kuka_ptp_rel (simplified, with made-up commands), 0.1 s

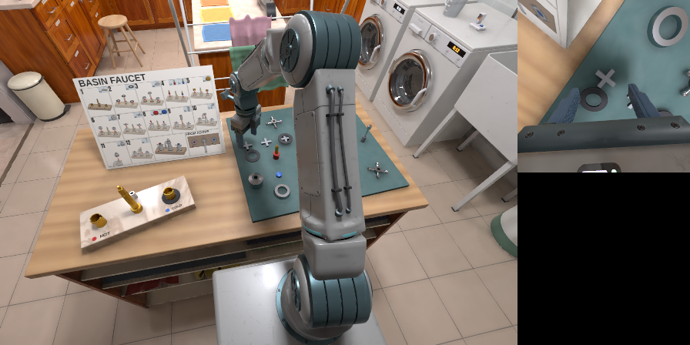R joints 6 39 17 96 -15 46 -28, 599 62 65, 1 0 -100, 73 -69 0, 72. Torso joints 540. Base. Camera -4 136 682, 58 -11 -80, -19 -98 0

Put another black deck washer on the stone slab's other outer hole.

; hold
